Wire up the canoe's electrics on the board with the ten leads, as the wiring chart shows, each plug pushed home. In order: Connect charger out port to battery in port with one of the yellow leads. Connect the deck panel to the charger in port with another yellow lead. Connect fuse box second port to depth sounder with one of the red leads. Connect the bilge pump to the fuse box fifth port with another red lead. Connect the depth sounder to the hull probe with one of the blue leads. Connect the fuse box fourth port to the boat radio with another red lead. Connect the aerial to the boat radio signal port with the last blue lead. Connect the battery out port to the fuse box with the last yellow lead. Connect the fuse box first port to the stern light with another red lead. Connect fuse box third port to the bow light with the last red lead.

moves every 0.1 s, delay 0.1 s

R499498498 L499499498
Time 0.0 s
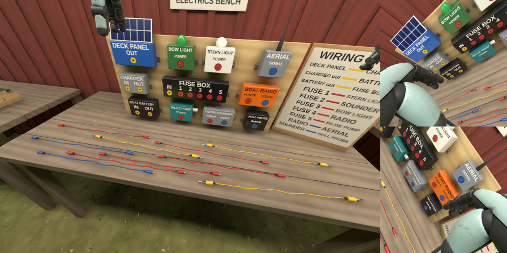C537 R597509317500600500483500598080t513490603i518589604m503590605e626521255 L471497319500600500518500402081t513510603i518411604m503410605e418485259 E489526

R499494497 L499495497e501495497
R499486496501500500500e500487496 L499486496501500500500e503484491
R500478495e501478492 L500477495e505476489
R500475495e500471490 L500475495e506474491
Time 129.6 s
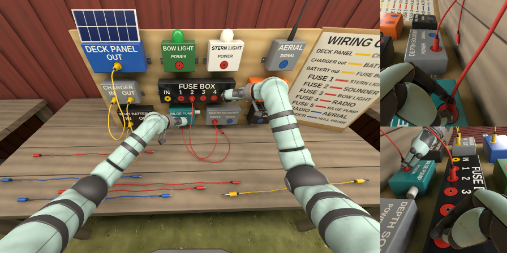C544 R541582385494574567403481512000t508543601i516533601m505537557e580588293 L492617383503575566403519483000t505471603i515454605m506462553e430596291 E500536

Rt504494503i501508503 Lt507481494i502518491
Rt503489503i500512504m500500501 Lt502495499i501504498
Rt503483503i500519504m500499503 Lt500501500i500499500
Rt503480502i499521503m500500505 Li499498500
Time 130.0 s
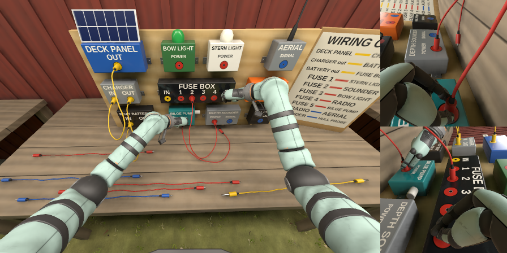C544 R541582385494574567403481512000t508538603i517539603m505537556e580588293 L492616384503575566403519483002t505472603i516453605m506462553e430596291 E500536

Rt502486501m500500505 Lt500501500i499498500
Rt501493500i499507500m500500504 Lt500502500i499498500
Ri499502500 Lt502506500i499492500m500501502
Rt501499500i498501500 Lt505506501i499493500m500501505
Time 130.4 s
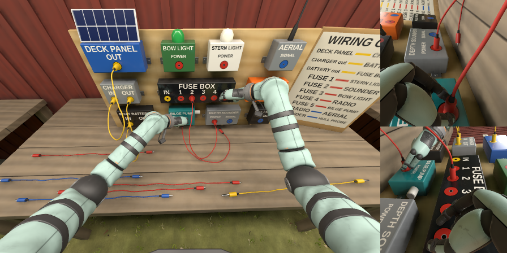C544 R541582385494574567403481512012t511522604i515557605m505537562e580588293 L492617384503575566403519483006t505475603i514450605m506462553e430595291 E500536

Lt507504501m500502506
Rt501500500i499500500 Lt505500501i499498500m499501506
Li499499500m499500504
Rt502501500i499499500 Lm500500502
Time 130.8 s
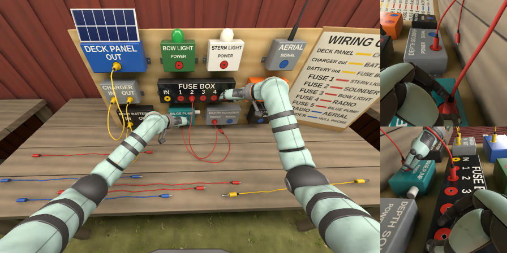C544 R541582384494574567403481512013t511521604i514557605m505537563e580588293 L492617384503575566403519484013t512479604i513444605m505464560e430595291 E500536

Rt501501500 L499498498m500499502
R500498497500499498500 L499498497500502502500
R500497496500496495500 L499498496500504505500
R499495494500493491500 L499498495500507509500
R499494492499491489500 L499497494499509511500
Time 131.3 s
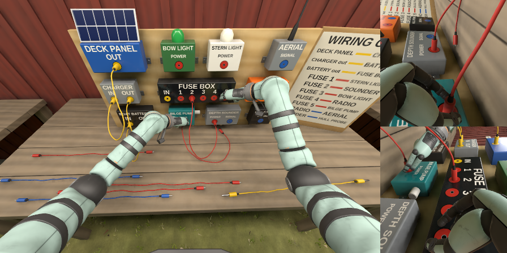C544 R541582384495574567402484510012t513522604i513557605m505537563e580587293 L491617383503575566402515486013t512478604i513444605m505463562e429595291 E500536

R500494493499492490500 L500497494499508510500t501500500
R500496495499495493500 L499497495500506508500
R499497497500497496500
L500498498
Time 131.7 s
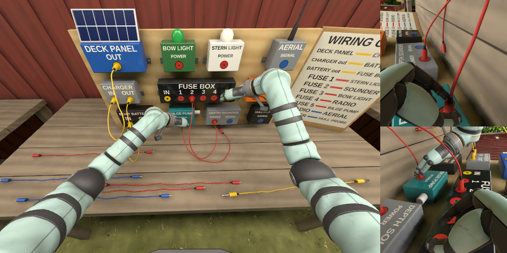C544 R541580381498575566400499499012t513522604i513557605m505537563e582583295 L491616381499575566400500498013t513478604i513444605m505463562e428591294 E500536

R500498498
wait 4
L500498498
hold
hold
hold
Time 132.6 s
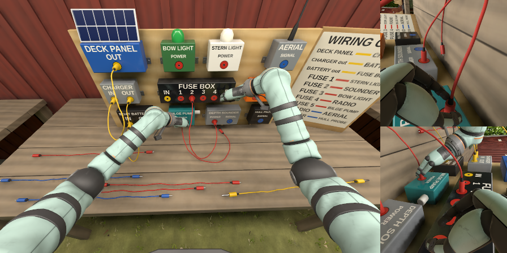C544 R541580381498575566400500498012t513522604i513557605m505537563e582583295 L491616381499575566400500498013t513478604i513444605m505463562e428591294 E500536

R500498497
R500498495
R500499494
R500499495
R499498496
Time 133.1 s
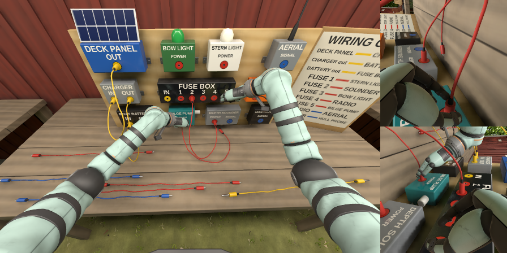C544 R542580380498575566400500498012t513522604i513557605m505537563e583583295 L491616381499575566400500498013t513478604i513444605m505463562e428591294 E500536

L500499499
hold
L500498499
hold
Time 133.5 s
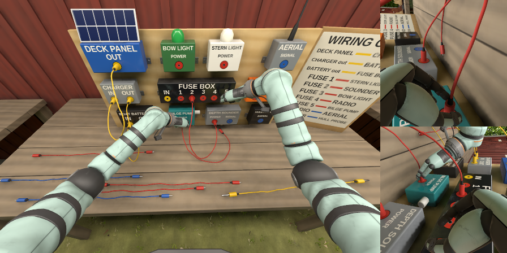C544 R541580379498575566400500498012t513522604i513557605m505537563e583584294 L491616381499575566400500498013t513478604i513444605m505463562e428591294 E500536

Lt500498500i500502500
L500498501t500495500i500504500
L501497504i500504500
Lt500496500i500505500
Lt500501500i500505500
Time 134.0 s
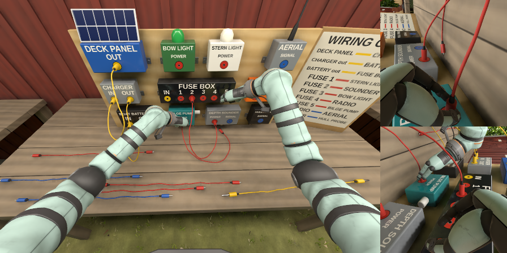C544 R541580379498575566400500498012t513522604i513557605m505537563e583584294 L492616382499575566400500498008t513475605i513447605m505463562e429590295 E500536

Li501505500
Li501505500
Lt499499500i500503500
L499499500t501488497i502511496m500500499
L498499500500500501500t502477492i504521490m500500497
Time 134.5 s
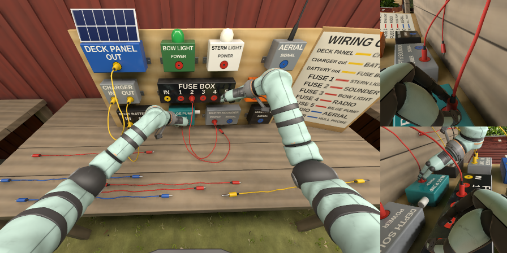C544 R541580379498575566400500498012t513522604i513557605m505537563e583584294 L492616382499575566400500498007t513476605i514452606m505463562e429590295 E500536

L498499500500500503500t504470486i506527483
L499499501500500508500t503472487m500500497
L499499503499500511500t503471487i506528484m500500497
L498498503499500508500
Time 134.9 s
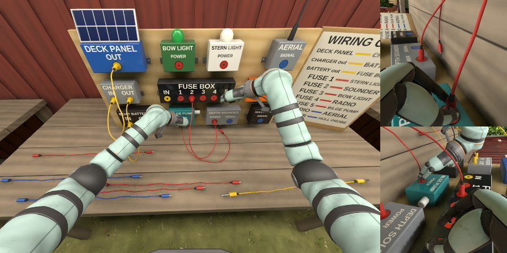C544 R541580379498575566400500498012t513522604i513557605m505537563e583584295 L492616383495575566400494499002t514473604i514453605m505463559e430589296 E500536

L497499503500500501500m500500497
L497499504501500493500
L496499504501499487500
L495500504501499484500t501472487m500500498
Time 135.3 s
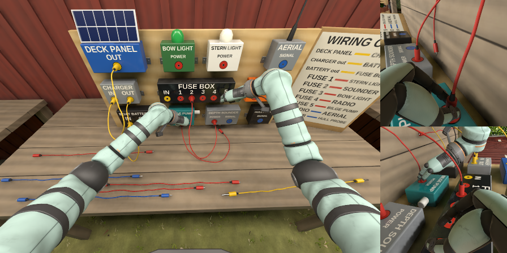C544 R541580380498575566400500498012t513522604i513557605m505537563e583584295 L491616384493575565400492499002t515472604i514453605m505463556e430587297 E500536

L495500504501500483500
L496500504501500486500
L496500504500499490500m500499498
hold
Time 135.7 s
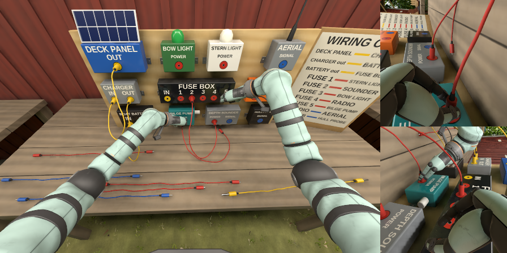C544 R541580380498575566400500498012t513522604i513557605m505537563e583584296 L491616384510575566401514499002t515472604i514453605m505463554e428592294 E500536

hold
hold
L498500505501500503500
L499500505501500507500
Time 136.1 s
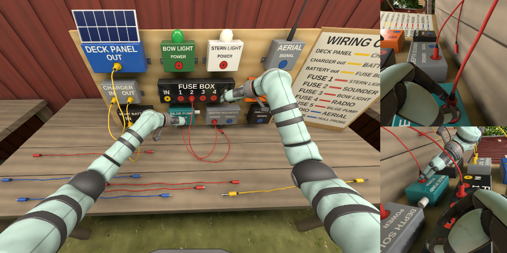C544 R541580380498575566400500498012t513522604i513557605m505537563e583584296 L491616384513575565402518499003t515472604i514453605m505462553e428593294 E500536

L499500506500500512500
L499499508499499515500
L499499508500499513500
L499500507500500510500t500472487
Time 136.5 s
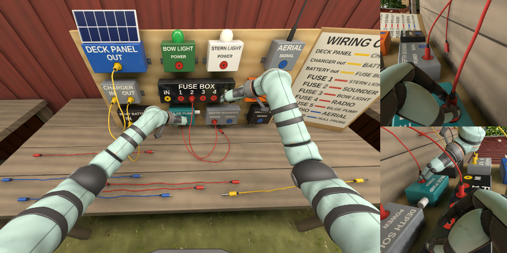C544 R541580380498575566400500498012t513522604i513557605m505537563e583584296 L491616385501576565400502499003t517472604i514453605m505462553e430589297 E500536

L498500506500500506500
hold
hold
L497499504501499499500t498485495i502515494
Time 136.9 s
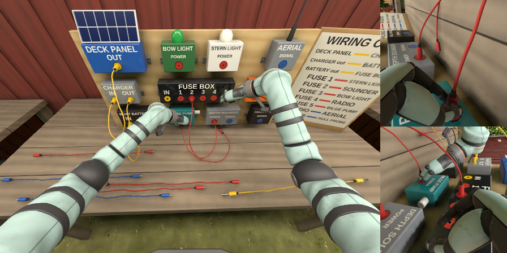C544 R541580380498575566400500498012t513522604i513557605m505537563e582584296 L491616385494576565400493499002t519472604i514453605m505462553e431586299 E500536

L497499503501499498500t499500500i500501500
L498499502500499497500t500501500i500499500
L499499500500500497500t500502500i501499500
L499499498501500497500t500502500i500498500
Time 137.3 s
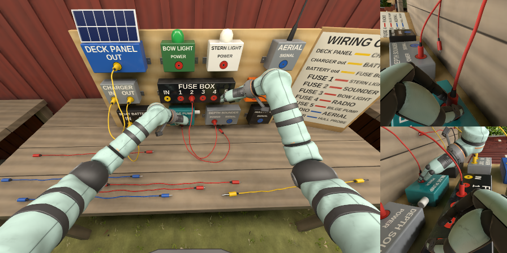C544 R541580380498575566400500498012t513522604i513557605m505537563e583584295 L491616385496576565400495499005t520474604i513452605m505462553e431587297 E500536

L499498496500500497500t500502500i500497500
L500496494500500498500t497505500i499493500m500502503
L500494493t495503500m500501503
R501497496500501500500 L500491490500499499500t495502500m500500505
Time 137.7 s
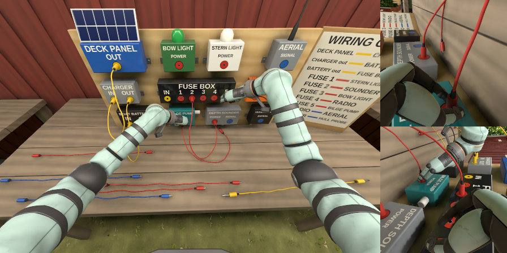C544 R541580379498575566400500498012t513522604i513557605m505537563e583584294 L492616383499576565400499499009t519477604i514448605m505462553e429588296 E500536

R501495492 L499489485t496500500m500500503
R502492483500502500500 L498487479500498500500m500502504
R504489474500504500500 L496486473501496500500m500501504
R507486466500506500500e516508487 L495487466501494500500m500501503
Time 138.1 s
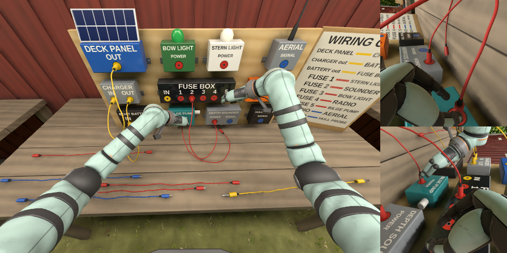C544 R542579376500575566400500500012t513522604i513557605m505537563e585585293 L491612377498576565400500497013t514478604i513443606m505464558e425590293 E500536

R509486461501508500500e518508485 L494487462500493500500m500500502e487515483
R511491463501509499500e519508483 L493486459500492500500m500499501e489515482
R513497468500510499500e518508483 L492484457501491501500m500499501e489514483
R515504475500511500500 L492481455501490501500m500499501
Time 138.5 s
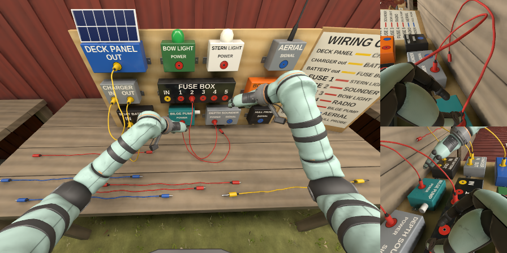C544 R546574361508574567401500511012t513522604i513557605m505537563e594589286 L488606362491575566401500486012t513478604i513443606m505464561e418597286 E500536

R516511481500512500500 L491480455500489500500
R517514483501512500500 L488480457500488500500
R517515484501512500500 L485481460501488501500
R516514484500512499500 L477486469501488501500
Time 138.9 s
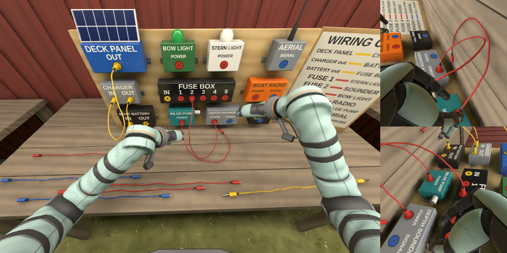C544 R553578351520573565404500529012t513522604i513557605m505537563e600594277 L484598343480574565404500471013t513478604i513443606m505463562e415601280 E500536

R516514484500512499500e503514480 L469491479500489501500e491507486
R516515485501512499500 L460497489500489501500
R515515485501512499500 L453501496500489501500
R515514485501511499500 L449503500500489501500
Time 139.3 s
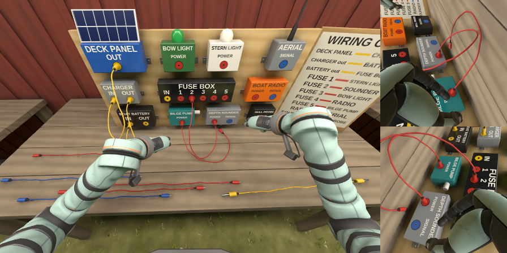C544 R561586345532572561411500546012t513522604i513557605m505537563e601601267 L470594333469573561411500455013t513478604i513443606m505463562e409604273 E500536

R516513485501511500500 L448504502501489501500
R516514485500512500500 L449504502501489501500
R516514485500512499500 L450504502501489501500
R515513487501510499500e496511480 L455503502501490501500
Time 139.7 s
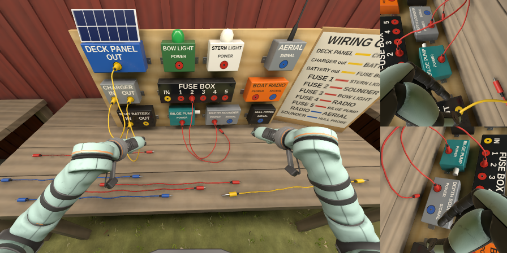C544 R569592338542572556420500561012t513522604i513557605m505537563e602606257 L447596334459572556419500441013t513478604i513443606m505463562e396602262 E500536

R512510489501508499500e495510483 L462502502501492501500
R509507492500506499500 L473501501501494501500
R506504495500504500500 L483501500500496501500
R503501497 L492500500500498500500
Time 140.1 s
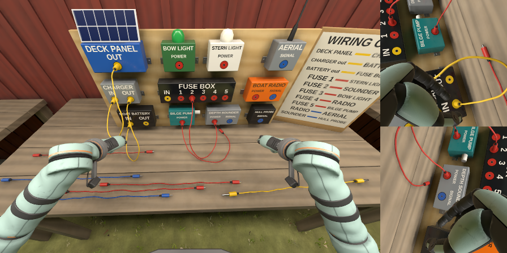C544 R575597334550571550429500570012t513522604i513557605m505537563e601610249 L431598335452571552427500432013t513478604i513443606m505463562e389600253 E500536

R501500498500501500500
R500499499 L500498499
hold
L501499499
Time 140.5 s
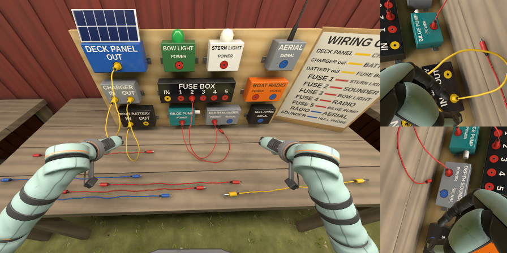C544 R575598333550571549430500572012t513522604i513557605m505537563e601610248 L428598335451571551428500431013t513478604i513443606m505463562e388600252 E500536

L506500499
L513500500500501500500e510507508
L524501502500503500500
L534503503500504500500
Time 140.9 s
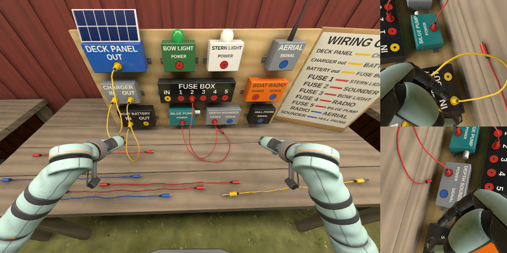C544 R575598333551571549430500572012t513522604i513557605m505537563e601610248 L431598335451571551428500431013t513478604i513443606m505463562e390601254 E500536

L542504504500505500500
L547505504500505500500
L550506505501506500500
L550505505501506500500
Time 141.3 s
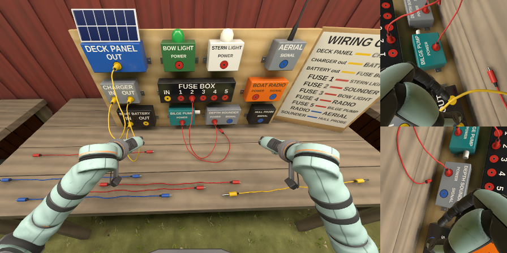C544 R575598333551571549430500572012t513522604i513557605m505537563e601610248 L449601337454571554423499436013t513478604i513443606m505463562e400605263 E500536

L549505504500506500500
R499498499 L549505504500506499500
L549505504500506499500
L548505504500506499500
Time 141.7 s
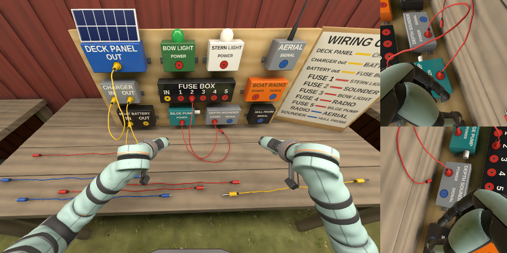C544 R575598333551571549430500572012t513522604i513557605m505537563e601610248 L471604340459570558418500443013t513478604i513443606m505463562e415608271 E500536

L543505504500505500500
L536504503500505500500
L526502502
L516501501500502499500
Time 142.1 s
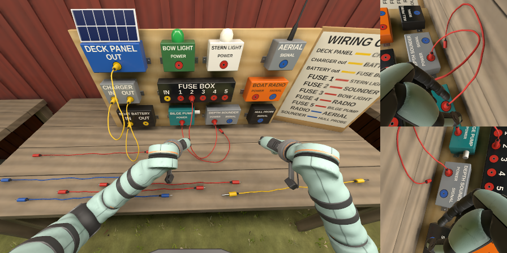C544 R575598333550571549430500572012t513522604i513557605m505537563e600610248 L490607342463570561414499449013t513478604i513443606m505463562e428608277 E500536

L507500500
hold
hold
hold
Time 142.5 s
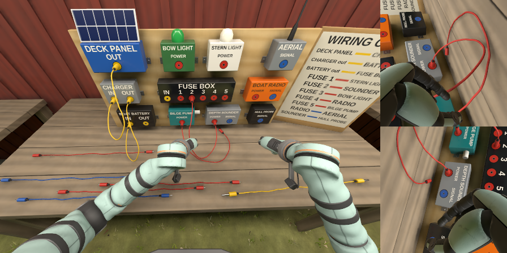C544 R575598333550571549430500572012t513522604i513557605m505537563e601610248 L495607342465571561413499450013t513478604i513443606m505463562e431608278 E500536

hold
hold
R499498499
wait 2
R499498499 B500497500
B501487500
B501474500
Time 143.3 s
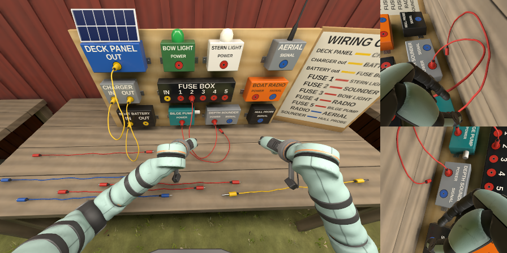C544 R575598333551571549430500572012t513522604i513557605m505537563e601610248 L495607342465571561413500451013t513478604i513443606m505463562e431608278 E500536

L504499500 B502461500
B503451500
B503444500
B503440500
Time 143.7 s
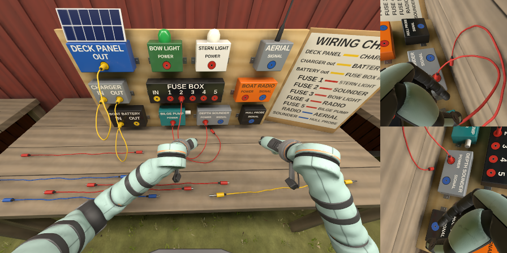C544 R576598333551571549430500572012t513522604i513557605m505537563e602610248 L496607343465571561413500451013t513478604i513443606m505463562e432608279 E500536

B503440501
B503443501
B502450500
B502459500
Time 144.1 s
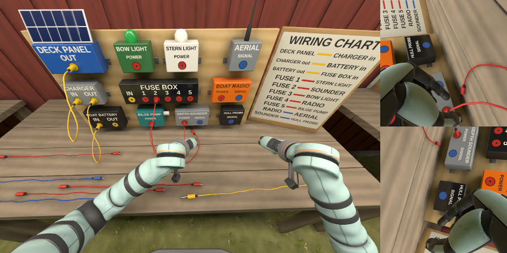C544 R575598333550571549430500572012t513522604i513557605m505537563e600610248 L494607342465571561413499451013t513478604i513443606m505463562e430608278 E500536

B501471500
B501484500
hold
hold
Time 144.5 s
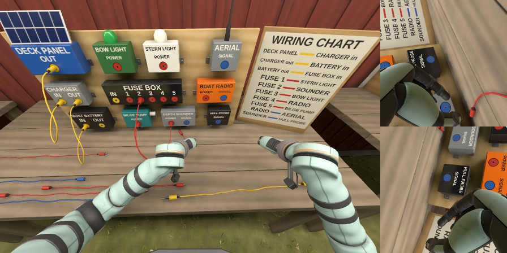C544 R574598333550571549430500571012t513522604i513557605m505537563e598610249 L493607342464571561413499450013t513478604i513443606m505463562e428608278 E500536

hold
hold
hold
hold
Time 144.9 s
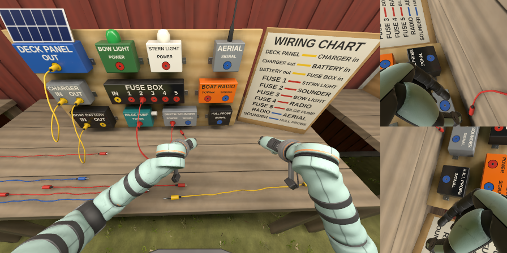C544 R575598333551571549430500572012t513522604i513557605m505537563e601610248 L495607342465571561413500451013t513478604i513443606m505463562e431608278 E500536

hold
hold
L498501504
L499503509
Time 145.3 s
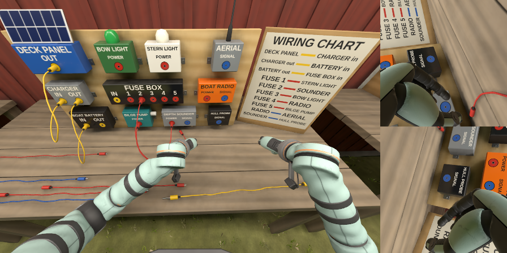C544 R575598333550571549430500572012t513522604i513557605m505537563e600610248 L495607343465571561413500451013t513478604i513443606m505463562e430608278 E500536

L500507517
L500511525
L500514531
L499516535
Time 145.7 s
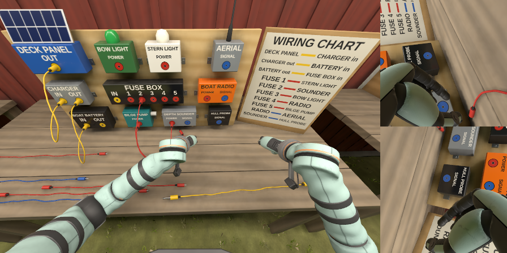C544 R575598333550571549430500572012t513522604i513557605m505537563e600610248 L495611350465571561413499450013t513478604i513443606m505463562e430605281 E500536

L499515533501501499500
L500512528
L500508519
L499504512
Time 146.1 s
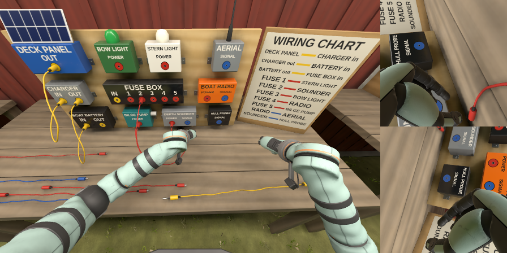C544 R575598333550571549430500572012t513522604i513557605m505537563e601610248 L495618365465571562413500451013t513478604i513443606m505463562e431601287 E500536

L499502505
hold
hold
L499498499
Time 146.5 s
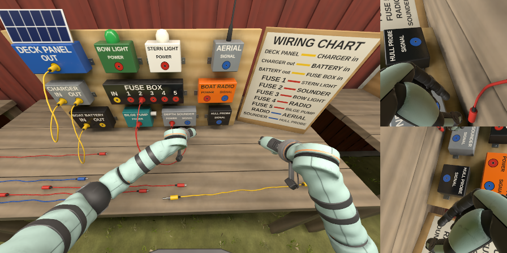C544 R575598333550571549430500572012t513522604i513557605m505537563e601610248 L495620368466571562413500451013t513478604i513443606m505463562e432599288 E500536

L499499500
L497502503
L495506508
L493513514
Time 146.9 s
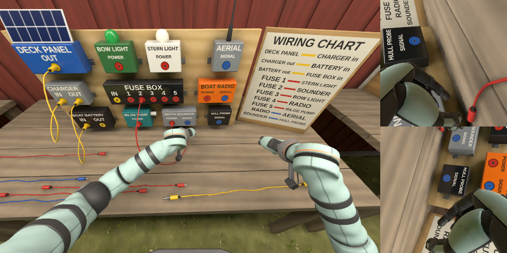C544 R575598333550571549430500572012t513522604i513557605m505537563e600610248 L495621369466571562413500451013t513478604i513443606m505463562e431599288 E500536

L491517518
L491519520
L492517520500500500500
L495513515
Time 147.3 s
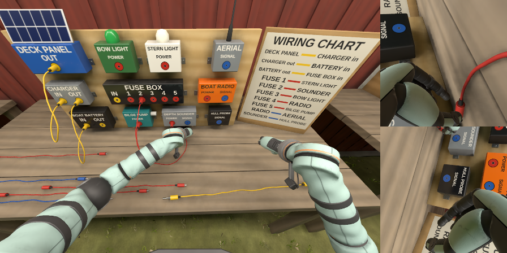C544 R575598333550571549430500572012t513522604i513557605m505537563e601610248 L491629378465571562413500451013t513478604i513443606m505463562e432597290 E500536

L497508510500500500500
L498504506
L499502503
hold
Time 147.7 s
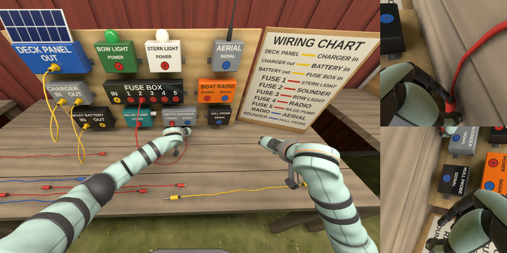C544 R575598333550571549430500572012t513522604i513557605m505537563e600610248 L490633383465571561413500451013t513478604i513443605m505463562e435595292 E500536

hold
hold
L499499499t500495500i500505500
L499498499
Li500506500
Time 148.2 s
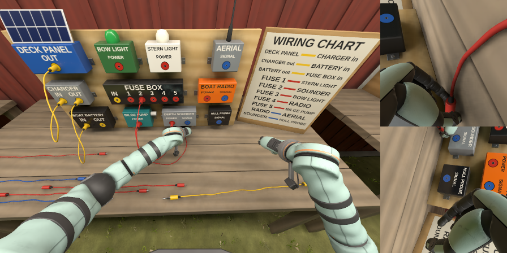C544 R575598333550571549430500572012t513522604i513557605m505537563e600610248 L490633383465571562413500451010t512477604i513445606m505463562e435595292 E500536

L499497498t500496500i501506500
Lt500496500i501506500
Lt501500500i500502499
Lt501493498i501509497m500500499
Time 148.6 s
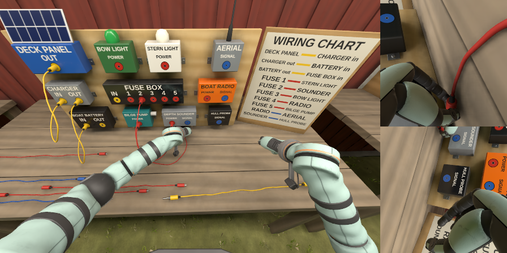C544 R575598333550571549430500572012t513522604i513557605m505537563e601610248 L490633382465571562413500451005t512473605i513450606m505463562e435595292 E500536

Lt502485494i503516493m500500497
L500498497t502479492i504519491
L500498494m500500497
L499497491i504519492m500500497
